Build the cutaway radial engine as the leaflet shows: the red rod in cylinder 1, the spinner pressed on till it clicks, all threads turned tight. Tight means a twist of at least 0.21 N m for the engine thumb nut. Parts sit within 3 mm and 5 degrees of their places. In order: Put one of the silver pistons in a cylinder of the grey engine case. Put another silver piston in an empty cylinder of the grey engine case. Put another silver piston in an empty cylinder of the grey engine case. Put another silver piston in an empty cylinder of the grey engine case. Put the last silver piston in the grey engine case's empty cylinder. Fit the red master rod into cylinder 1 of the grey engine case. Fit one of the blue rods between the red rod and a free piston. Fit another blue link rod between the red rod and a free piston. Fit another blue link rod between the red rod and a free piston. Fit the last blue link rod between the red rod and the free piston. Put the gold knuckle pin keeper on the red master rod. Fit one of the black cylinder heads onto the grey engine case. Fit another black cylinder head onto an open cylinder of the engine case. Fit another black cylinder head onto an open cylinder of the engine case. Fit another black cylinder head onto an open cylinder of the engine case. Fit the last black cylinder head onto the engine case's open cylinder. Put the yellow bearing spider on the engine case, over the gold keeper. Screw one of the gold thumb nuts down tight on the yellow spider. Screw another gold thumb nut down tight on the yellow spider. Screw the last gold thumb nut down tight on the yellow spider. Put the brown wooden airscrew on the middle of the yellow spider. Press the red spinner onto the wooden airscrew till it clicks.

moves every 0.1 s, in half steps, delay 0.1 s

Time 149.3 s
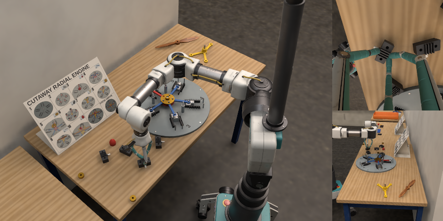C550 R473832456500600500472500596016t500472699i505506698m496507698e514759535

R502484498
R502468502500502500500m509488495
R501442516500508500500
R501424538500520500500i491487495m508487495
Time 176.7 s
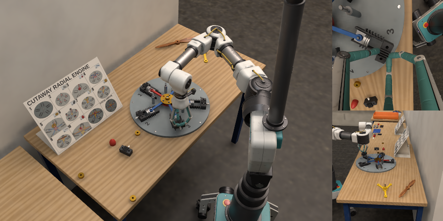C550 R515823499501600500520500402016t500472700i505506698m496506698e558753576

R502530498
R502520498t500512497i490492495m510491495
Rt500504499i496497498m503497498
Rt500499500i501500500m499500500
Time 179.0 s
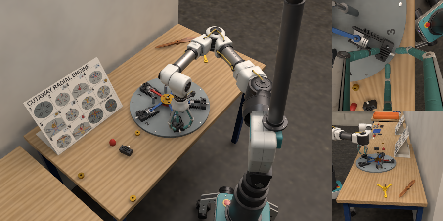C550 R514824499500600500519500402043t500472700i524514700m476514699e556752575

R394480446500530500500
R372490435500540500500
R361496429500546502500
R357498427500548502500
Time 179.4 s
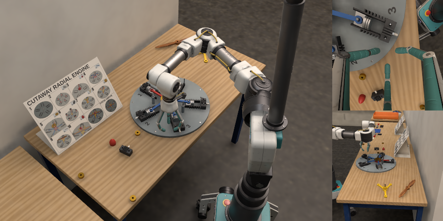C550 R500821492501600500506500400044t500472700i525514700m475514699e544751568

R357500427500550502500e403496413
R357502427500550502500e407496405
R359506429500550504500e414498403
R361510431500546504500e420504399
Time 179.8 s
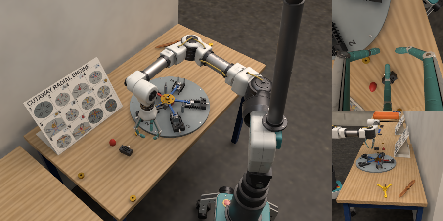C550 R477821481501600500479500402044t500472700i525514700m475514699e527750553

R370518435500542504500
R394524448500530502500
R425530461500520502500
R457522478
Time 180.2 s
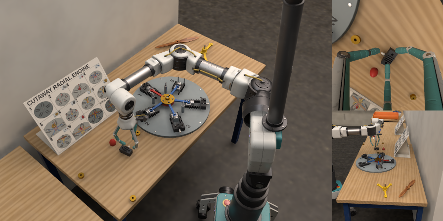C550 R454824470501600500456501410044t500472700i525514700m475514699e513751534

hold
hold
hold
hold
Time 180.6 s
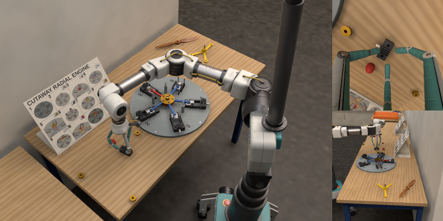C550 R450827468501600500453500412044t500472700i525514700m475514699e512752532

R504514500
R504526500
R504532500
R504524498
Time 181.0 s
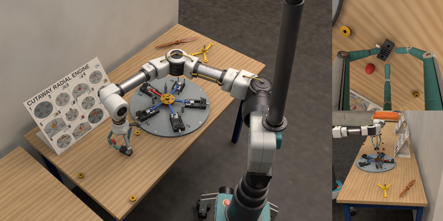C550 R450829468500600500453500412044t500472700i525514700m475514699e512753532

R502512498
hold
hold
Rt500503500i497499500m502499500
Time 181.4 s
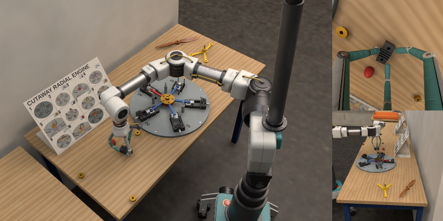C550 R450832468500600500453500412044t500472700i525514700m475514699e512755532

R502498498t500505500i495498500m504498500
Rt500505500i495498500m504498500
Rt500501500i496497500m504498500
Ri496497500m504498500
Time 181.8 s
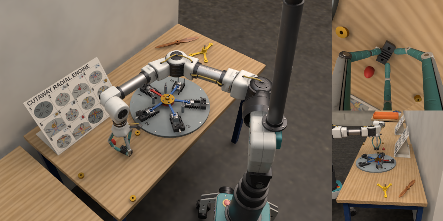C550 R450832468500600500453500412036t500475700i520513700m478513699e512755532

Rt500499500i495497500m504497500
Ri495496500m504497500
Ri495496500m504497500
Ri495496500m505497500
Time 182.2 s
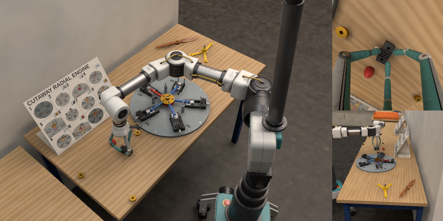C550 R450832468500600500453500412031t500473700i516510700m482510700e512755532

Ri494496499m505497500
Ri494496499m505497500
Ri494496499m505497499
Ri495496499m505496499
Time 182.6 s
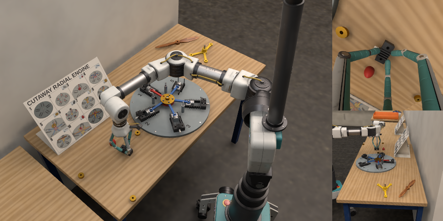C550 R450832468500600500453500412025t500472700i512508700m487508700e512755532

Ri495495499m505496499
Rt500505499m503498499
Rt500511497i491493496m508495497
Rt500517495i485489493m513491494
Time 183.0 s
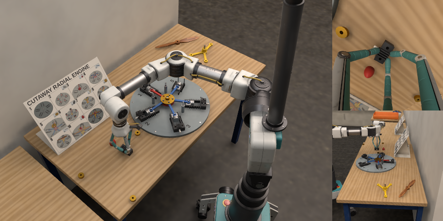C550 R450832468500600500453500412022t500471700i509507700m490507700e512755532

Rt500517495i483488492m515490493
Ri489488494m513489494
Rm512489494
Ri491488494m511488494
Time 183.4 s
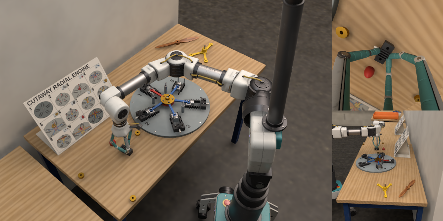C550 R450832468500600500453500412016t500473699i504507698m494507698e512755532

Ri488488493
hold
hold
R502486498
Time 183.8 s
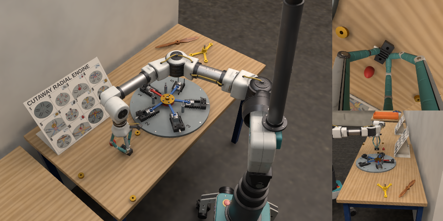C550 R450832468500600500453500412016t500473699i503507698m494506698e512755532

R504470498
R506442504m510488494
R512418514
R523402535
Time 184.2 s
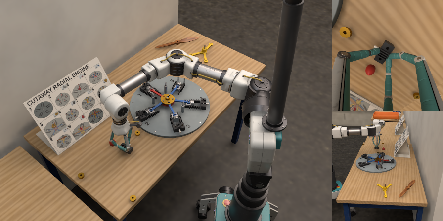C550 R451825469500600500453500412016t500473699i503507698m494506698e513752533

R538400559500498500500
R553408584500496500500
R566422604500494500500
R574442619i489488494m509487495
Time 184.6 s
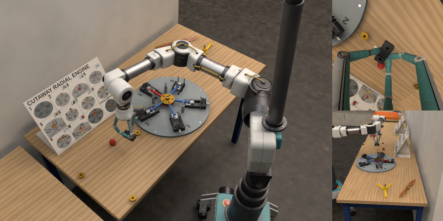C550 R456812478500600500454500411016t500473699i503507698m494506698e517746540

R579456627500494500500
R583472631502494498500
R583480631502494498500e610498596
R583488631502494498500
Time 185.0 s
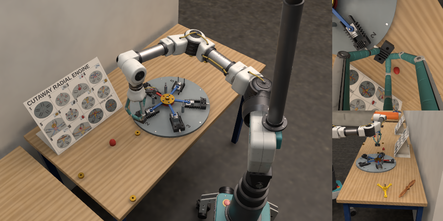C550 R470805502499600500458500409016t500472699i503507698m494506698e536744561

R583492633502494498500
R585496633500494498500
R583496633500494498500
R583496633500494500500
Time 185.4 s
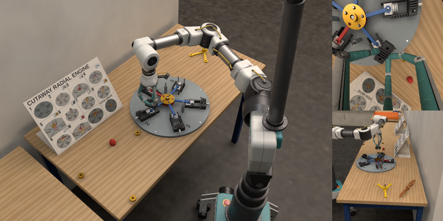C550 R483805523500600500461499408016t500472699i503507698m494506698e556746574

R583496633502494500500
R583498633502494500500
R583500633i490488494m509486494
R583502633502494498500
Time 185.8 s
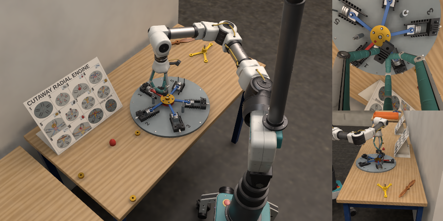C550 R496805545499600500464499407016t500472699i503507698m493506698e576749581

R583504633
R583510633502494500500
R583516631502494500500
R578528623
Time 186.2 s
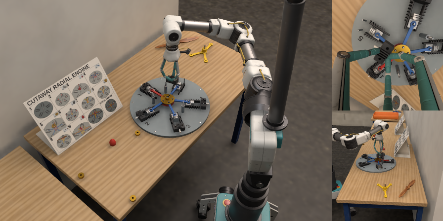C550 R509807567500600500466500406016t500472699i503506698m493505698e595752584

R570540612
R551548582
R534550553i491487494
R517536523
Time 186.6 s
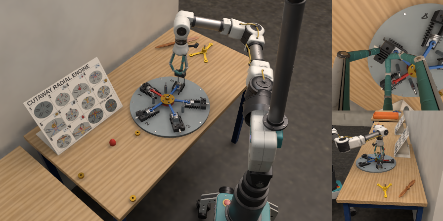C550 R519814582500600500468500405016t500472699i503506698m493505698e607754584

R508520508
hold
hold
R502496496500498500500m508487495
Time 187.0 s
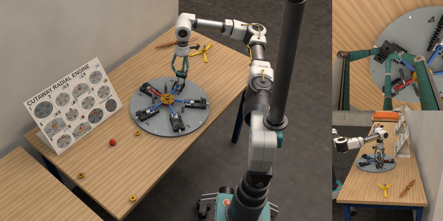C550 R520817584500600500467500405016t500472699i503506698m493505698e608754583

hold
hold
hold
R502496494502496502500
R502498492504494504500
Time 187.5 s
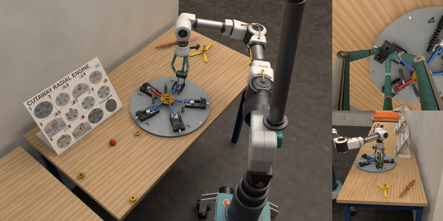C550 R520817584500600500469500405016t500472699i503506698m493505698e608754583

R502500492
R502504494502496502500
R502510496
R502516498
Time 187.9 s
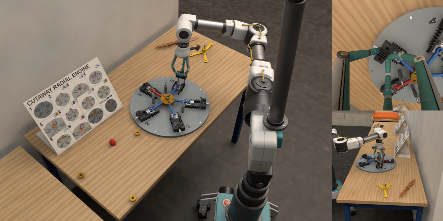C550 R519818583498600502471501404016t500472699i503506698m493505698e609754583

R502512498i492487494m507486495
R502506498
hold
hold
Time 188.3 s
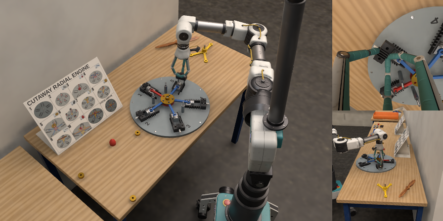C550 R519820583499600502471501404016t500471699i502506697m493505698e610755583

hold
R502510496502498502500
R504526496502496504500
R504538496502496504500i493487495
R504540498
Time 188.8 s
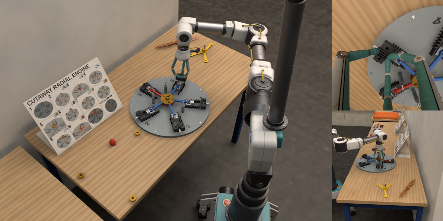C550 R520824583497600502473502404016t500471699i502506697m493504698e611755583

R502532498
R502520498t500513497i495491496m506491496
Rt500504499i498497499m502497499
Rt500499500i501500500m499500500
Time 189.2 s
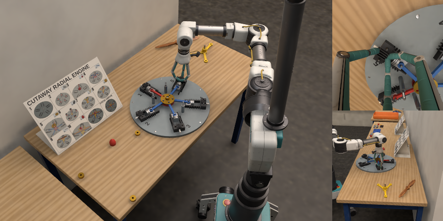C550 R520828583497600503473502404016t500471699i503506697m493505698e611755583

Rt500499500i501501500m499500500
Rt500498500i502501500m498501500
Rt500498500i502501500m498501500
Rt500495500i507503500m493504500
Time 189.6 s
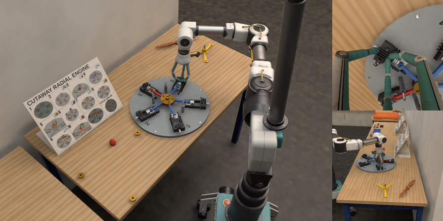C550 R520828583497600503473502404021t500468700i505507698m491506699e612755583

R500498498t500494500i515506501m486507501
Rt500497500i517507502m486507501
Rt500501500i513505501
Rt500503500i507502501
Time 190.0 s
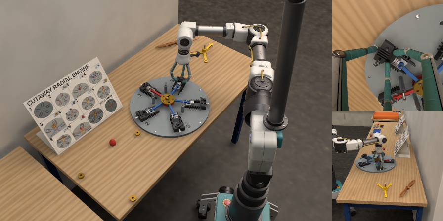C550 R520828583497600503473502404047t500464700i522514699m476513699e611755583

Rt500504500m499501500
Rt500504500
Rt500504500
Rt500503500
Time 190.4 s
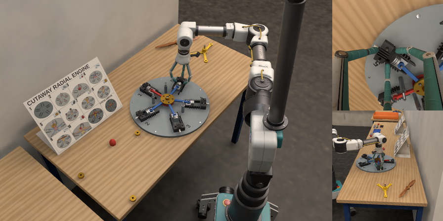C550 R520828583497600503473502404046t500469700i525514700m475514700e611755583

hold
Rt500502500
R502488496t500502500
R502474496
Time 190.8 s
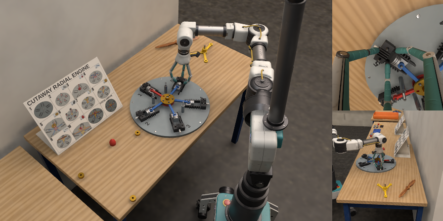C550 R520828583497600503473502404045t500470700i525514700m475514700e611755583

R506456506500498502500i499499500m501500500
R515442523500492500500t500506498i494496498m506496498
R532440555500480500500t500510497i487492496m513493496
R547452588500460498500t500514496i482490494m518490494
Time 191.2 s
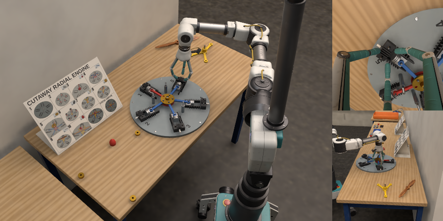C550 R521821586496600502477501403031t500476698i518510698m482511698e613755583

R562470614500444498500t500497502i503502502m497502502
R571484630500432498500t500495503i509505504m491505504
R573492635500426498500
R573494635502422498500
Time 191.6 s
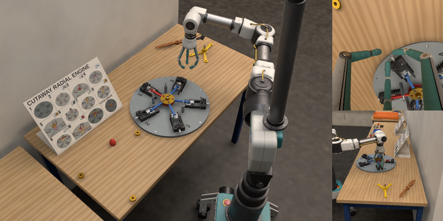C550 R531817606497600500510501400034t500476700i520512700m480512699e620754581

R573496635502422498500e506502500
R573498635502422496500e494506502
R573500635502422496500
R571502636504422498500
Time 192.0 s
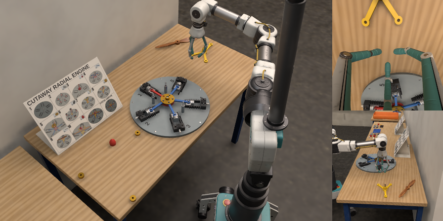C550 R543817628498600499550500414035t500476700i521512700m479512699e620754581

R571504632504426498500
R571506628504432498500
R562510612504446498500
R549514588504464498500
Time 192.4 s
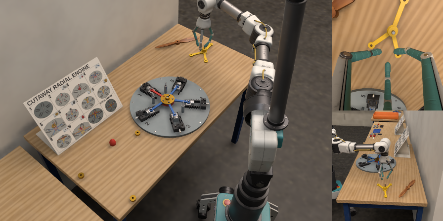C550 R554819649499600499579500438035t500476700i521512700m479512699e614754583

R534514557504480500500
R519508529
hold
hold
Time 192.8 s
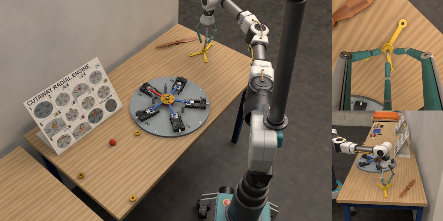C550 R558821657500600500584500445035t500476700i521512700m479512699e611754583

hold
hold
R502520494
R502542494
R502562494
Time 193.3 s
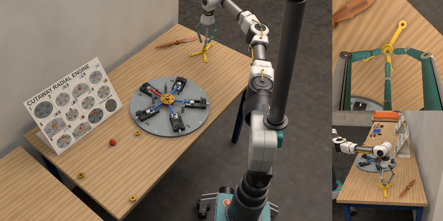C550 R558823657500600500584501445035t500476700i521512700m479512699e611754583

R500564496500500500500
R500550496
R500532496
R502514496
